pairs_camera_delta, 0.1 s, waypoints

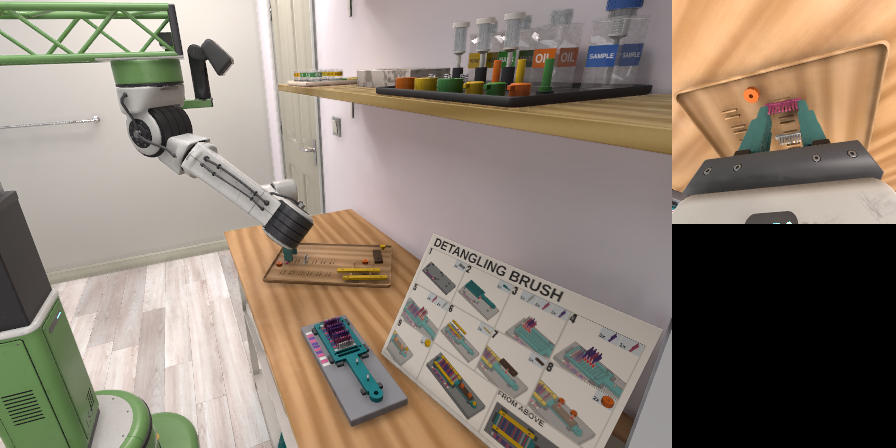R -155 102 1299, 4 92 39, 19 -39 90, 38. Base. Camera 620, -4 -92 -38

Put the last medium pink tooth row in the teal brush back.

position x=+0 y=-10 z=-5 rotation rx=-0.5 ry=-0.5 rz=-0.1 grip=-6 | base forward=+0 left=+1 turn_left=+0.0
